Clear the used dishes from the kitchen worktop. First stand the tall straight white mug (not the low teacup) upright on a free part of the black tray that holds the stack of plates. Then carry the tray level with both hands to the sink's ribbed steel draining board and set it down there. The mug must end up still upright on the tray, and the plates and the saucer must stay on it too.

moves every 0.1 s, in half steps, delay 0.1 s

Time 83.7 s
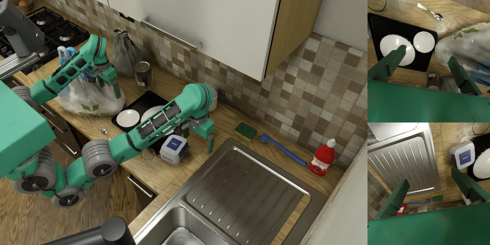C550 R504741426500600500425500566104e422714394 L405753512500600500425500566104e327725473

hold
R493508510502500499500 L501498502502500499500
R481520526507500495500 L503494501505500496500
R464538548511500491500 L505488502509500492500
R448550566514500487500 L508484503514500487500
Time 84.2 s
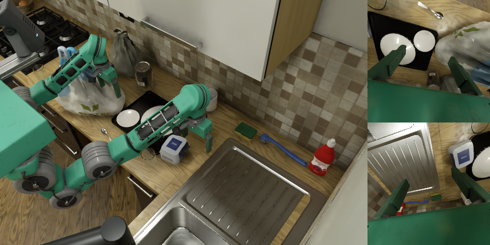C550 R502744429502600503425500566104e421717394 L406752512502600502425500566104e327725473

R436554578514500487500 L511480506519500483500
R426550581514500487500 L513478505521500482500
R418540577 L514474507522500481500
R410530574 L514472507522500481500
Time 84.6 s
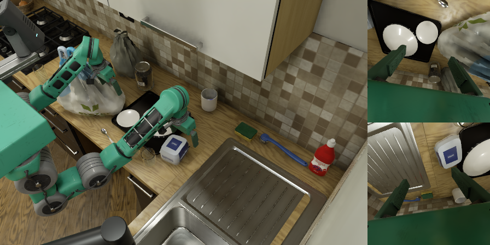C550 R489754444511599511425501566104e412735395 L408748513512598514425500566104e325732471

R406520574e453518508 L516472506522500481500
R402518571499500503500 L516472506522500480500
R400518570 L513474505522500480500
R400516570499500503500 L513472505522500481500
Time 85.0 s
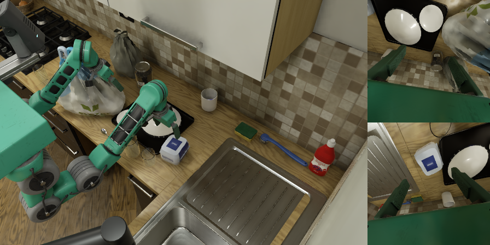C550 R471758458511599511425501566104e402741397 L411742514525593528425500566104e324739469

R405516568499500503500 L511476506521500484500
R414514562 L511478504518500486500
R430510550499500503500 L508484503512500488500
R452508534 L505488502508500492500
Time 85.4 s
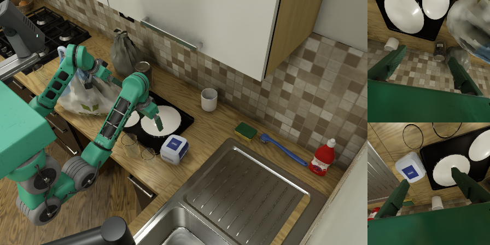C550 R453761471510599511425500566104e396744399 L413738515535585540425500566104e323744467

R474504520
L503498501
Le507512501
hold
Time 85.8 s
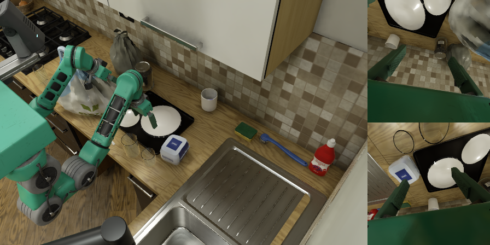C550 R448762475509599510425500567104e395745400 L414737516537583542425500566104e322745466

hold
hold
B500499500
B501494499
B503484498
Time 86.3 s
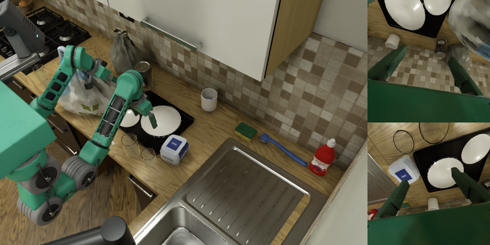C550 R448762475509599510425500566104e395745400 L414737515537583542425500566104e323746466

B504472497
B506461496
B507453495
L502500499502500499500 B509445494
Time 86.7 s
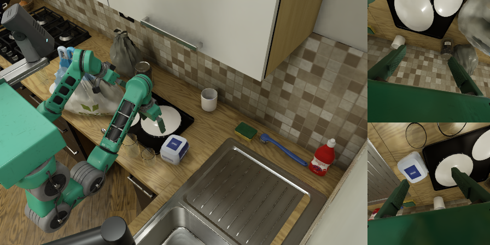C550 R459762467509599510426500567104e404745394 L425737508537583541426500567104e332746461

B509439493
B510435492
B510432492
B510432493
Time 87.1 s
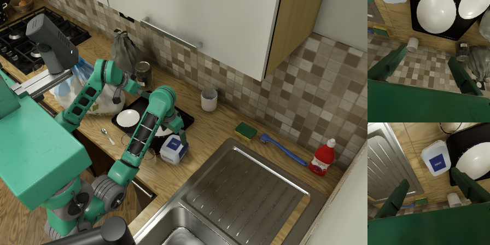C550 R483762450510599510427500569104e425745379 L450737491538583541427500569104e354746447

B510434493
B510438493
B509443493
R498500501 B508449494
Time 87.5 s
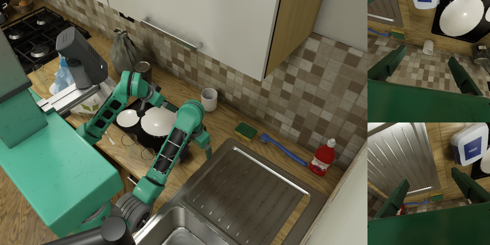C550 R507762431510599510429500570104e448745362 L475737474539583540429500570104e379746431

B506458495
B505468497
B504478498
B502489499
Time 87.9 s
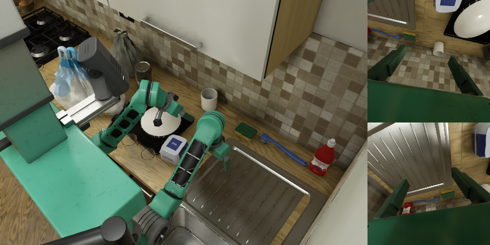C550 R522762420510599510430500571104e463745350 L490737462540583540429500571104e395746420

hold
hold
hold
hold
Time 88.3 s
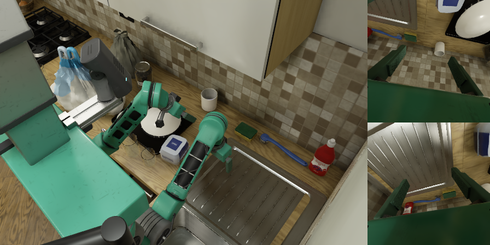C550 R522762419510599510430500571104e465745348 L491737462540583540430500571104e397746418

hold
hold
hold
R500504500 L500504500
R500516500e500516500 L500516500e500516500
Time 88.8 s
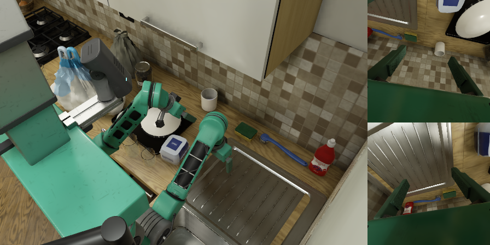C550 R523762419510599510430500571104e465745348 L491737462540583540430500571104e397746418

R500532500e500532500 L500532500e500532500
R500548500e500546500 L500548500e500546500
R500556500e499554498 L500556500e497552499
R500556500e499554498 L500558500e497554499
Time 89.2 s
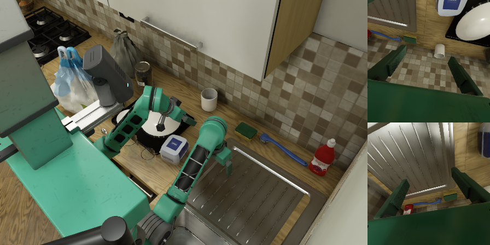C550 R523769419510599510430500571104e465750348 L491744462540583540430500571104e397752418

R500552500e500554500 L500554500e497552499
R500550500e500550500 L500550500e500550500
R500550500e500550500 L500550500e500550500
R500550500e500550500 L500550500e500550500
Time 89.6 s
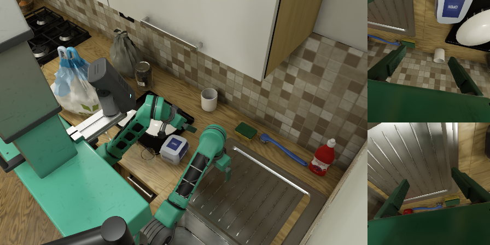C550 R523780419510599510430500571104e465761348 L491754462540583540430500571104e396762418

R500548500e500550500 L500548500e500550500
R500548500e500548500 L500546500e500548500
R500546500e500546500 L500544500e502548499
R500536500e501538502 L500534500e504540500
